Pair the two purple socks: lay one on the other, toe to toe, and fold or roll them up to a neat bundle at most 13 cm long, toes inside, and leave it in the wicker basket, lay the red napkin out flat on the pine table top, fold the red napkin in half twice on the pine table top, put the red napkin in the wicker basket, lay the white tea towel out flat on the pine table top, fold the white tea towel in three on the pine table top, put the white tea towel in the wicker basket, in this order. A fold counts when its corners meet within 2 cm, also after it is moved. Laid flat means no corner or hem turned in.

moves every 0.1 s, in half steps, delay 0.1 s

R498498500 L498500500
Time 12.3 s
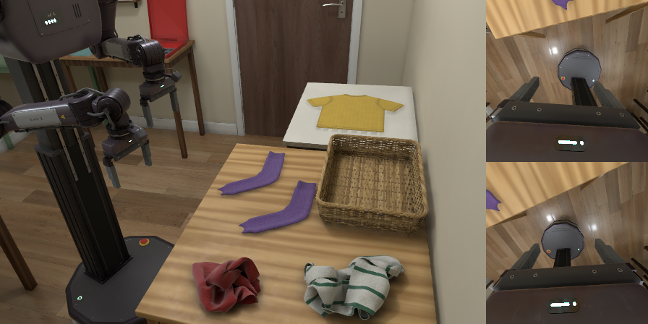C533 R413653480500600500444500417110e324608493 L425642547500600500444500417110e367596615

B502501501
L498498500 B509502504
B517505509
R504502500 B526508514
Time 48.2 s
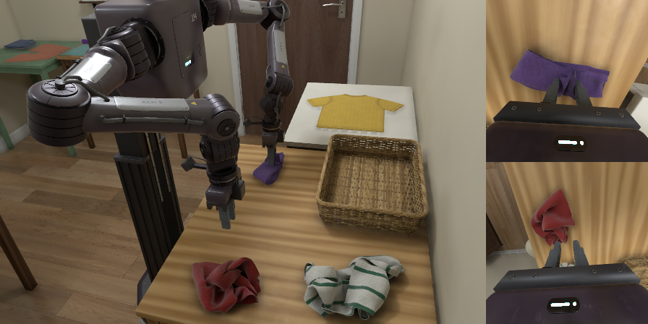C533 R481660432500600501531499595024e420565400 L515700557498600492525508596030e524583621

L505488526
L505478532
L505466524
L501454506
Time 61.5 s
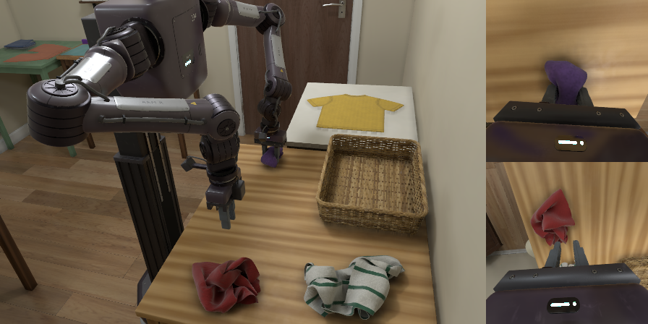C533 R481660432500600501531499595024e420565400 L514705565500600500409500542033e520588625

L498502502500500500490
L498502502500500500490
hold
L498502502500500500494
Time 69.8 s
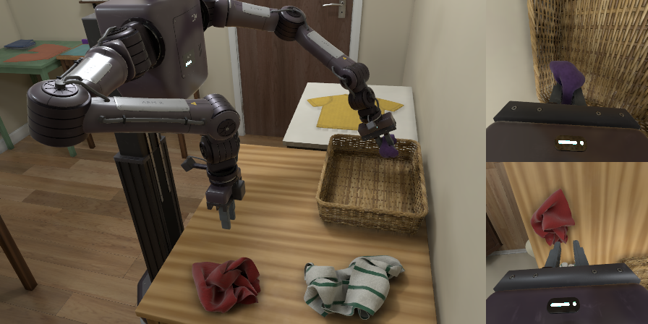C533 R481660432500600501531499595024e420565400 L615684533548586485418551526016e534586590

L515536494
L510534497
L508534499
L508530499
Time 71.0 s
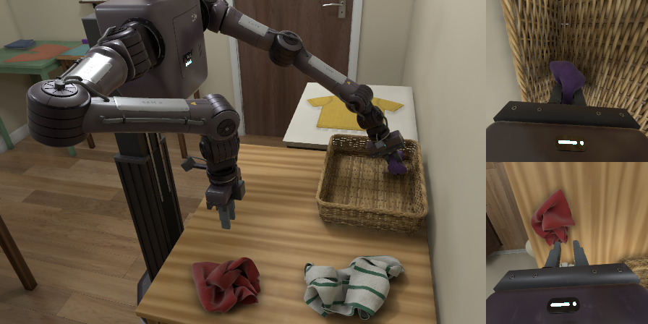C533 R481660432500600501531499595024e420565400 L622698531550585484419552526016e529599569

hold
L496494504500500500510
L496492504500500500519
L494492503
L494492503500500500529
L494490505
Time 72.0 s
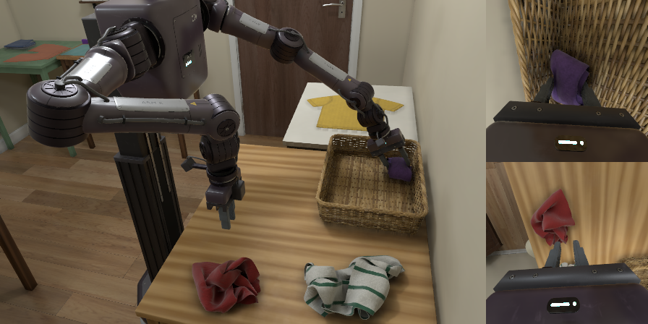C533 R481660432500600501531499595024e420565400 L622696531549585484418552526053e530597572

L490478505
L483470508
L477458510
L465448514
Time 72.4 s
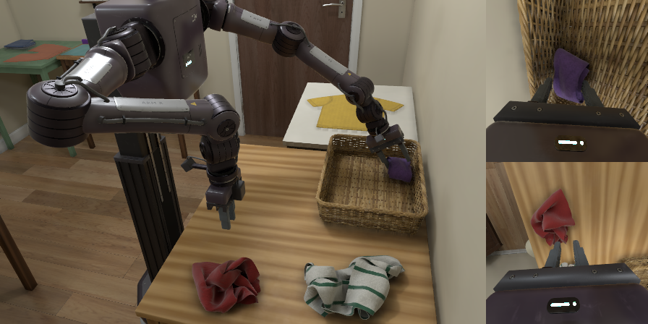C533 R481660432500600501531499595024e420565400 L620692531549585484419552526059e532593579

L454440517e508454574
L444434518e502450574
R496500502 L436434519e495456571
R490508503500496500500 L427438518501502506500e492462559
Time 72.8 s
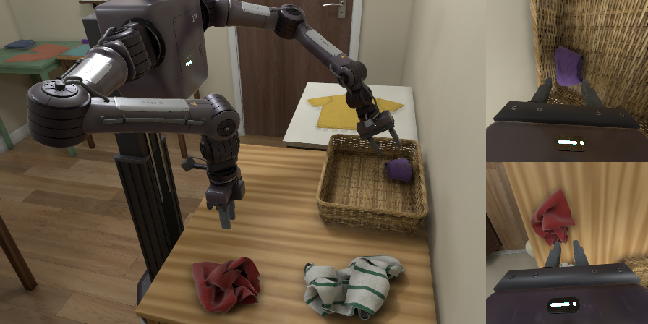C533 R481660432500600501531499595024e420565400 L611679534550585484419552526059e534583597

R484518504500494500505 L419448517503502514500
R477530507500492500500 L411458512506500521500
R471540507500490500508 L402466508509500527496
R469542507500490500500 L398470509509500529500
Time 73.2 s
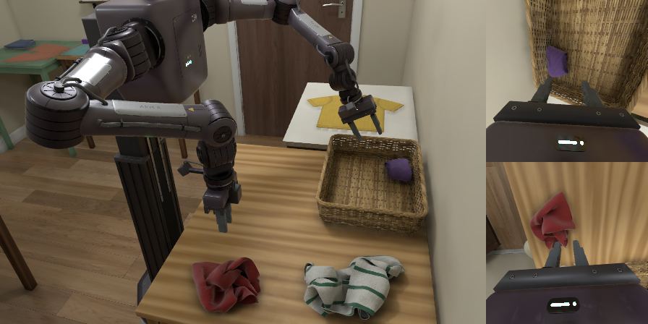C533 R478664433500600501527499596024e418566400 L594667538542590486415544527059e532575609

R467544508500490498506 L398472509509500529494e502480500
R467544508500490498500 L396474509511500531500e505482491
R467542510500490500503 L396472509511500531500e505484491
R469540509498490500500 L400472507509500531500e507476487
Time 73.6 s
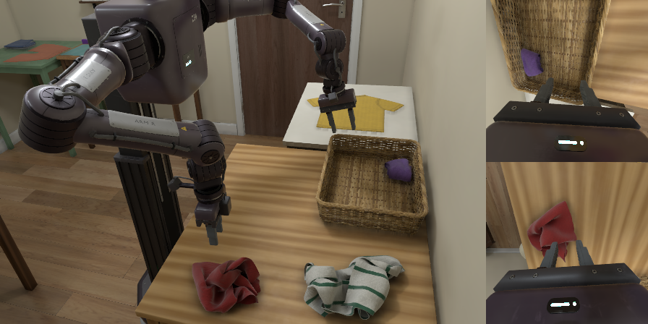C533 R471674434500600501520499598036e415568401 L572661539522597493408523530053e532571611

R473538507498490500500 L410474508509500529500e510462485
R478528504500492500500e496508500 L430482507506500521500e508460483
R486518503 L454490505505500513497e505470487
R490508505500498500500 L476496503503500508500e504482485
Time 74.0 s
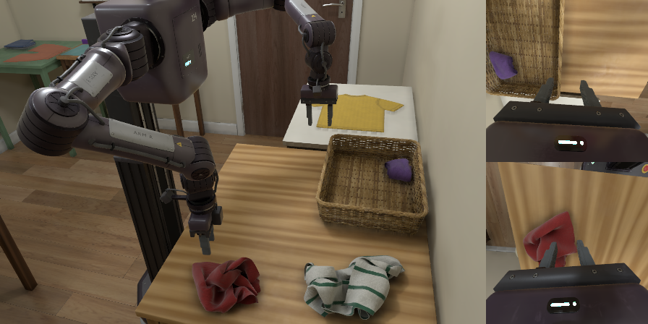C533 R466682435499600500512500599039e415570401 L553655541504600499405504531053e532564609

Le503492492
R500498502
hold
hold
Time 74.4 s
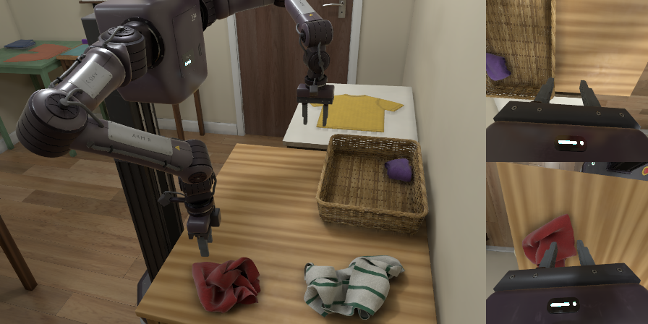C533 R465684436499600500512500599039e415570401 L550655541500600500405500531050e533561608

hold
R498518504500492498500
R501540506500486500500 L498498502
R503554506500486500500e542524498
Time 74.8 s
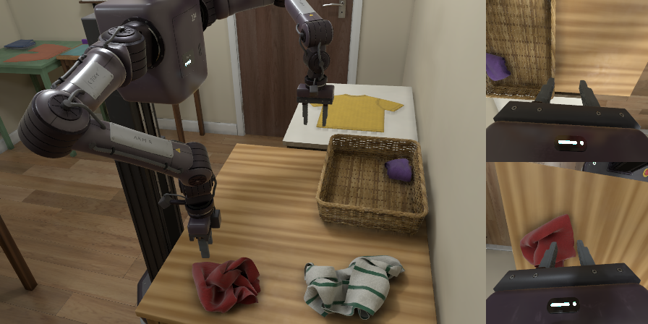C533 R464687436500600500508500600039e416570401 L550655541500600500405500531050e533561608

R503556506500488500500e536528498
R498552504e536524500
R498546502
R498536502
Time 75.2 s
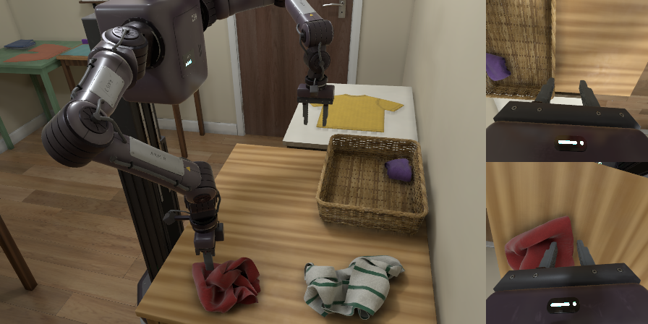C533 R465699437499600500501500600039e424575400 L550655541500600500405500531050e533561608

R498528502
R498520500
R500510500
R498508500500500500461
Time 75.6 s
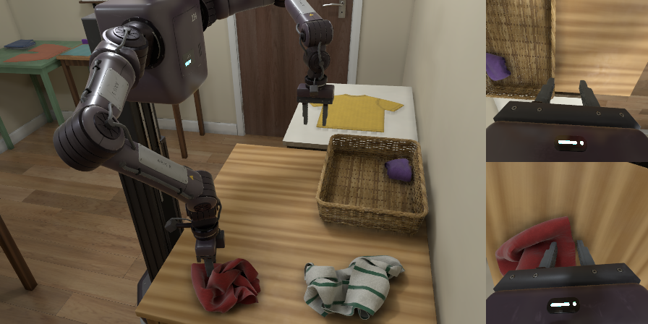C533 R465704437500600500501500600038e429578401 L550655541500600500405500531050e533561608

R498508500
R498508500502500500500
hold
L498498500
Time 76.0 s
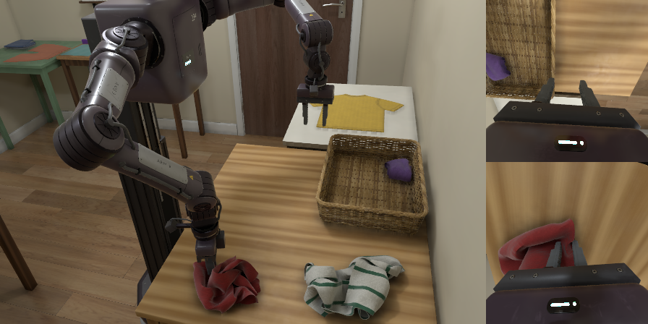C533 R466704436500600499501501600013e429578401 L550655541500600500405500531050e533561608

hold
R494506503
R494490503
R494470501
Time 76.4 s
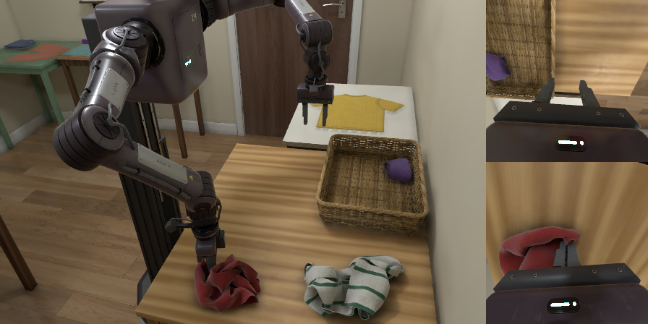C533 R466704437500600500501500600002e428578401 L550655541500600500405500531050e533561608

R498450500
R498438502
R498438502
R498446502
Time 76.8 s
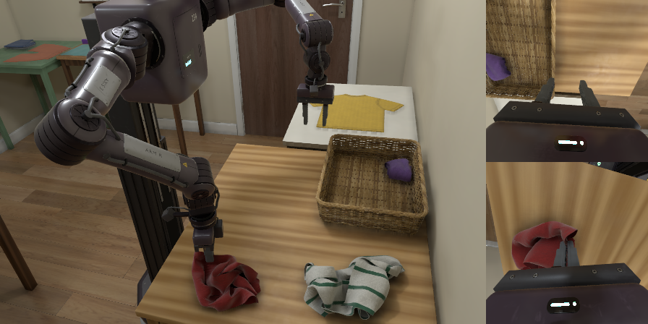C533 R465693437500600500501500600002e422574400 L550655541500600500405500531050e533561608

R500460502
R500474502
hold
R498496500
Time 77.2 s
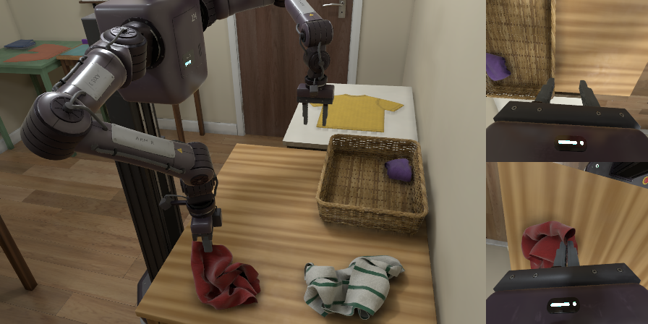C533 R465685437500600500501500600002e416571401 L550655541500600500405500531050e533561608

hold
hold
hold
R519476504500510500500 L492496501492500503500
R539450508500520500500 L486494499483500506500e485500534
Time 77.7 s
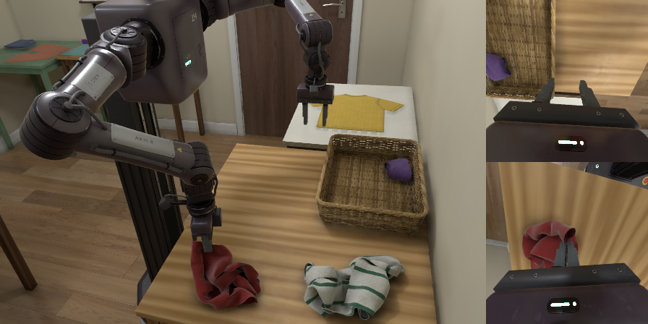C533 R465685437500600500501500600002e416571401 L550655541500600500405500531050e533561608

R555432508500526500500 L482494500477500507500e479502547
R564424511500528500500 L480494500473500509500
R562422516498530500500 L478492498471500509500
R554422520498532500500 L476492499471500509500
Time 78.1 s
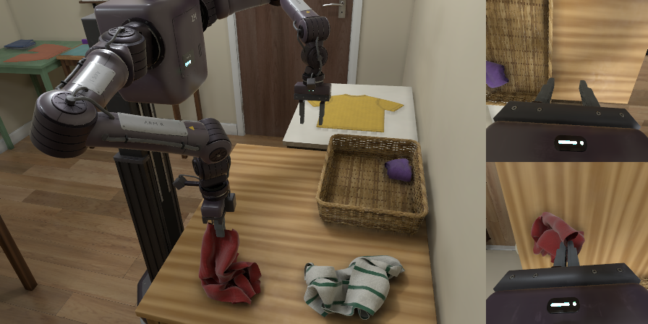C533 R477672438500600501519499598002e421570400 L547654540495599484405500531050e528562618

R546418531500534500500 L476492499471500509500
R535416545500534500500e560474500 L475492497471500509500
R528416553500534500500 L475492497471500509500
R526416556500534502500e567440509 L474492497471500511500
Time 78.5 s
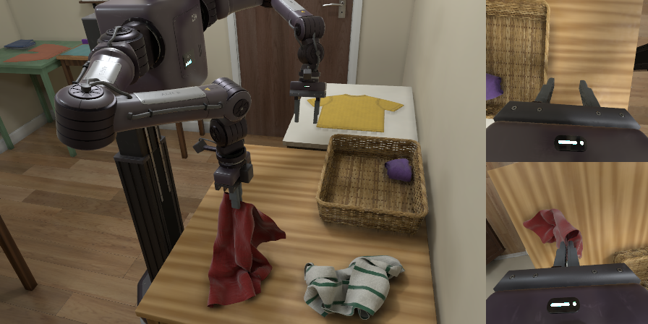C533 R487654445500600500543500590002e432566400 L542652539488592463405500531050e520565630

R524416556502536502500e564420517 L475492497469500511500
R524414554500536500500e557414524 L475490497469500509500
R522416556500534500500e552410533 L474490497471500509500
R520416554500534500500e540404540 L474492497471500509500
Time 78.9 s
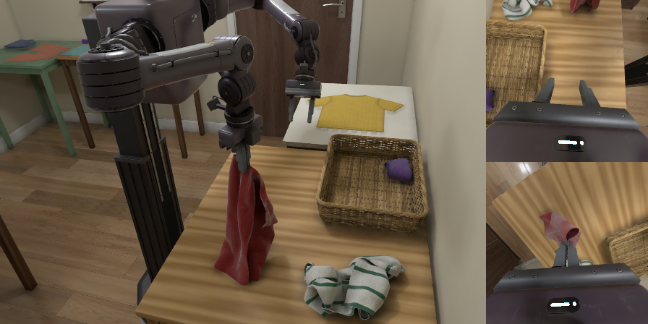C533 R493635457500600500565500576002e445551403 L537650538481580443405500531050e512568638

R520412552500536500500e525402546 L475492497469500509500
R518410552502538500500e511404551 L474492497469500509500
R515410551502536500500e500408554 L474492497469498509500
R513410549502536500500e498422555 L473490495469498509500
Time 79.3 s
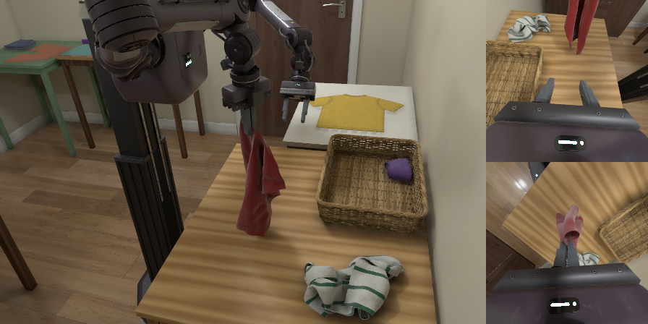C533 R498616468500600500583500556002e451529413 L531649538476563426405500531050e505570644

R513412549502538500500e496436553 L473490495469500511500
R515412549500538500500e496442555 L475492495467500512500
R515410547500536500500e500450552 L475492493467500510500
R513410547502536500500e505460548 L473490495469500509500
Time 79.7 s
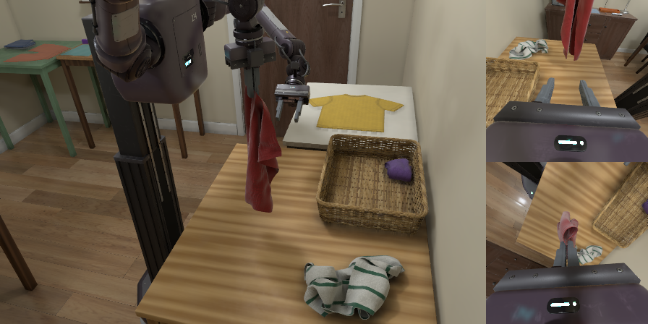C533 R502596480501600500595499530002e449513425 L526647537472541413405500531050e502572646

R511416545502534500500e500458554 L473490495471500509500
R510424541500532502500e492458559 L475492495473500509500
R507442529500524500500e495470547 L481494496479500506500
R504462518500514500500e499484528 L488496497486500503500
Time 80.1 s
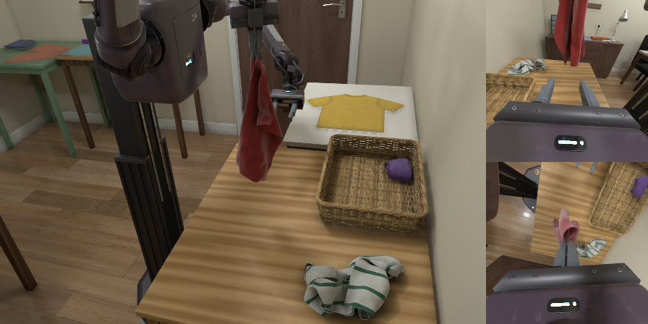C533 R505577490500600500600500505002e448504437 L521645536470518407405500531050e502576645

R501482506500506500500
L496498496
hold
R496500498
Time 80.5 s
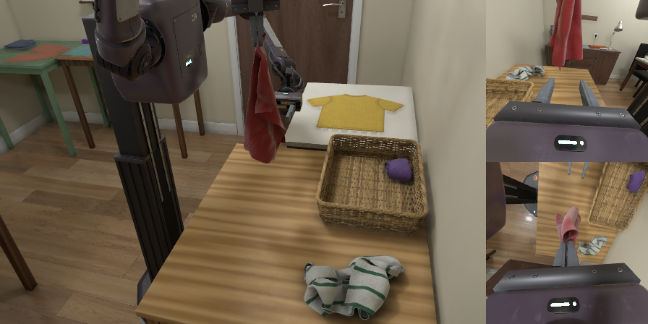C533 R506572493500600500600500498002e448502441 L520645536469512406405500531050e502577645

hold
hold
R496500498
R496500496 L498498496
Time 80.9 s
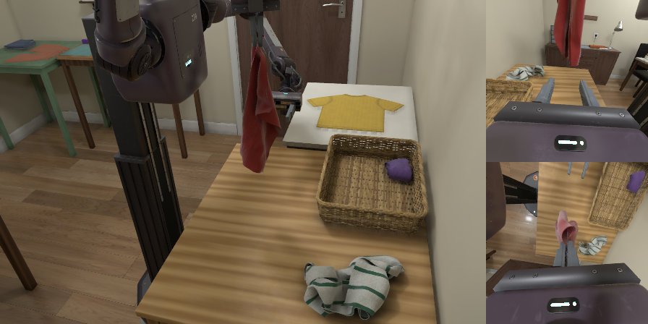C533 R506572493500600500600500498002e448502441 L520645536469512406405500531050e502577645

R495500494502502500500
hold
hold
hold
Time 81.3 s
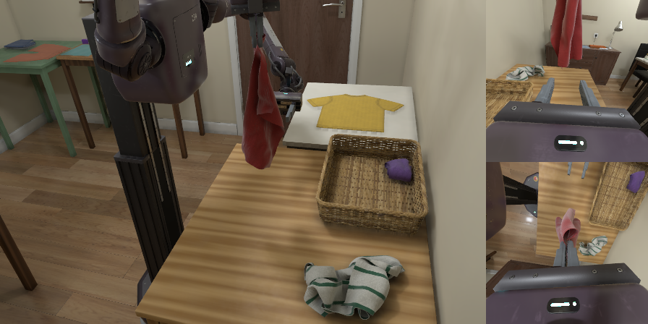C533 R506572492500600501600500498002e448502440 L520645535469512406405500531050e502577645

hold
hold
hold
hold
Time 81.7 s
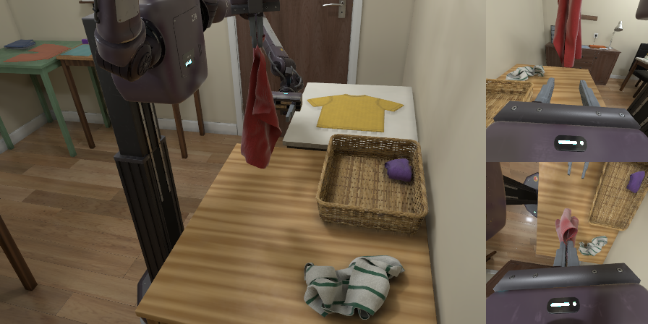C533 R506572492500600500600500498002e448502440 L520645535469512406405500531050e502577645

hold
hold
hold
hold
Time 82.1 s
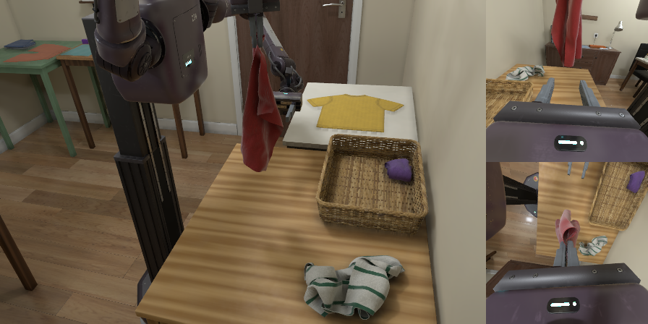C533 R506572492500600501600500498002e448502440 L520645535469512406405500531050e502577645

hold
hold
hold
hold
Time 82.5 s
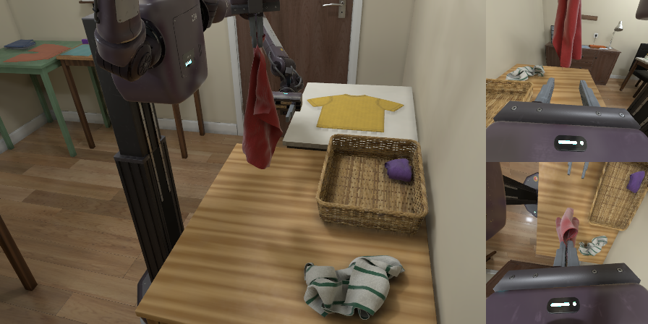C533 R506572492500600500600500498002e448502440 L520645535469512406405500531050e502577645

hold
hold
hold
hold
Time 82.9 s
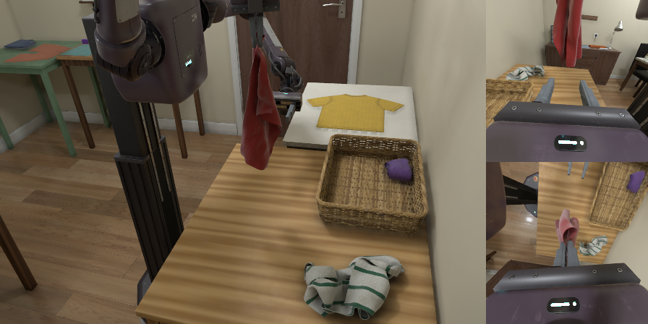C533 R506572492500600500600500498002e448502440 L520645535469512406405500531050e502577645

hold
hold
hold
hold
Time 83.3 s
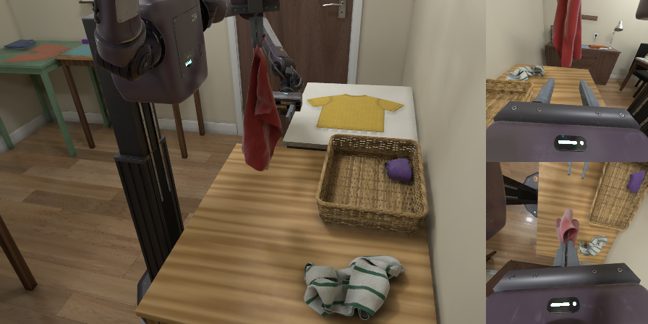C533 R506572492500600500600500498002e448502440 L520645535469512406405500531050e502577645

hold
hold
hold
hold
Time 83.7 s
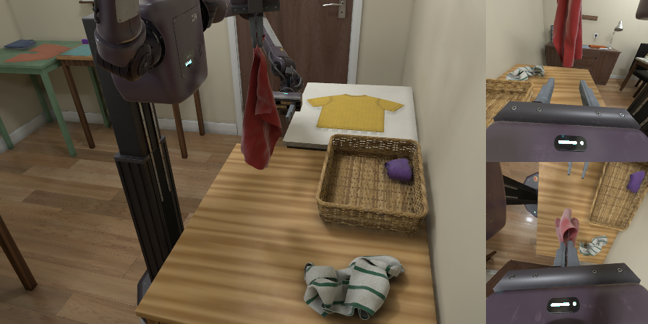C533 R506572492500600500600500498002e448502440 L520645535469512406405500531050e502577645

hold
hold
hold
hold
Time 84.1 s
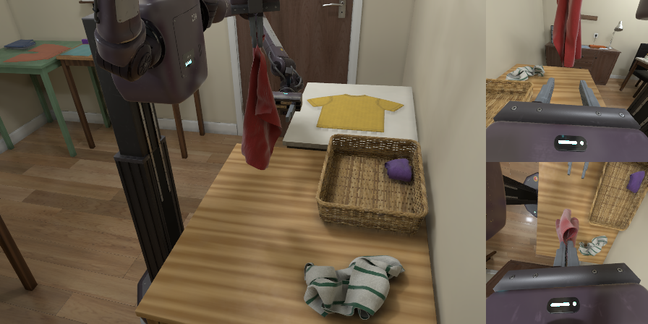C533 R506572492500600500600500498002e448502440 L520645535469512406405500531050e502577645

hold
hold
hold
hold
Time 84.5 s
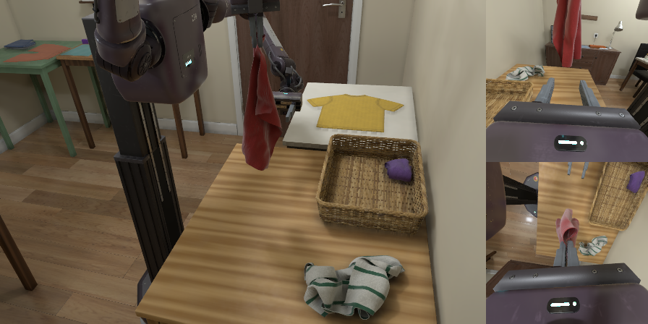C533 R506572492500600500600500498002e448502440 L520645535469512406405500531050e502577645

hold
hold
hold
hold
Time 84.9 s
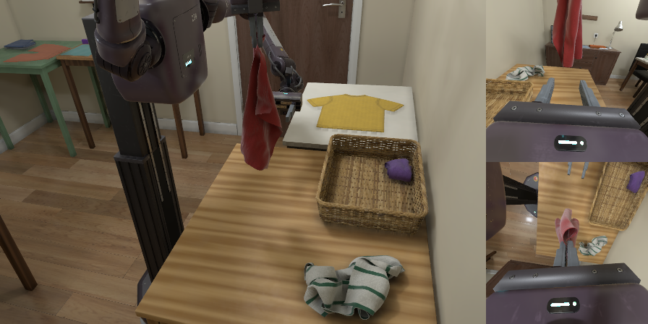C533 R506572492500600500600500498002e448502440 L520645535469512406405500531050e502577645

hold
hold
hold
hold
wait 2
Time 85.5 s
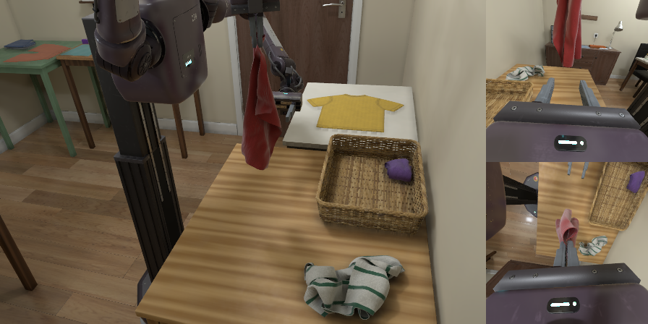C533 R506572492500600500600500498002e448502440 L520645535469512406405500531050e502577645

R496498498500490500500 L497500490
R496498498500480500500 L500502484
R498500498500474500500 L502502478
R498500498500468500500 L503502474
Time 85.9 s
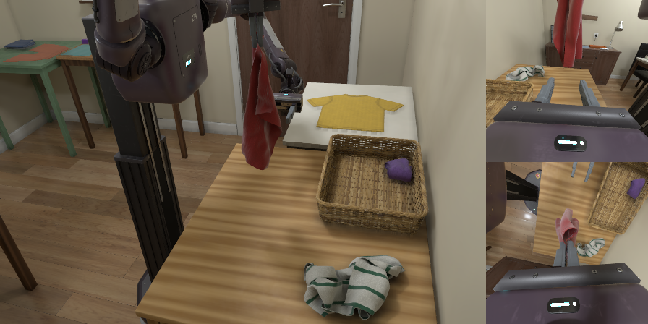C533 R506572492500600500600500508002e447502440 L520645533469512406405500531050e503578644

R496500498500466498500 L503502474
R496498498500464498500 L501504476
R496498498500464500500 L501504476
R496498500500464500500e493492511 L501502474
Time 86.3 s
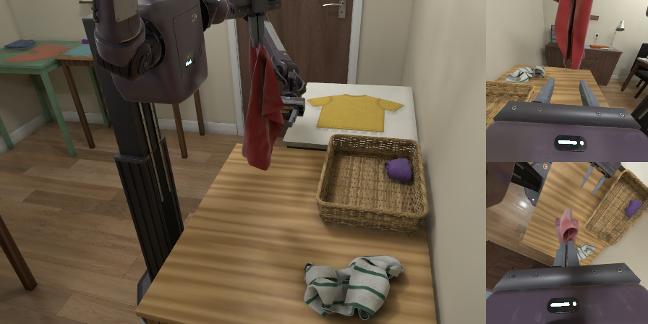C533 R506572492500600500594500534002e446501441 L521646528469512406405500531050e506580641

R496500500500464500500 L501502474
R496500498500464500500 L501504474
R498498498500464500500 L503504474
R498498498500464500500 L503502474
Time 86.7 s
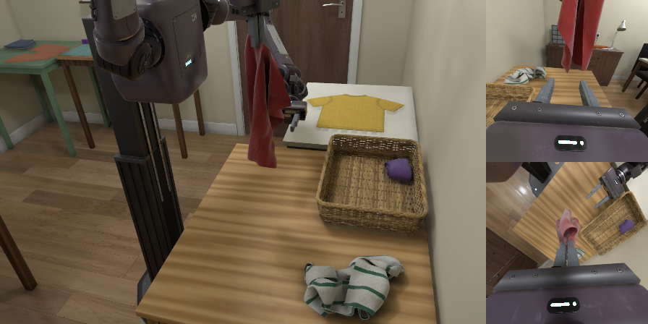C533 R506572493500600500581500559002e445500442 L522647522469512406405500531050e509583638

R496500498500464500500 L503502475
R496500498500462500500e508504495 L501504474
R496498498502462500500 L501504474
R498500498502464500500 L503502474
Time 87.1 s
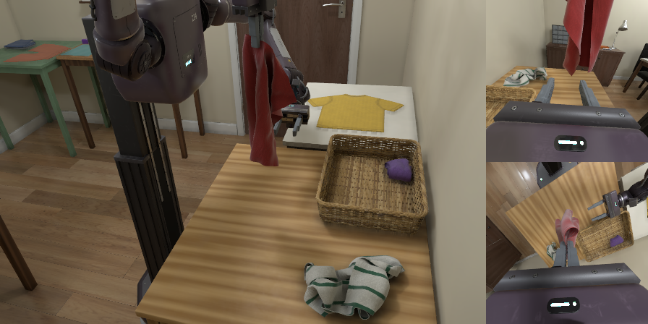C533 R506572493500600500561500579002e445500442 L523648516469512406405500531050e512585635

R498500498500466500500 L503502474
R496498498500466500500 L501504476e516508480
R496498498500468498500e504500500 L502504478e516508480
R496498498500472498500e512506495 L502502478e512508483
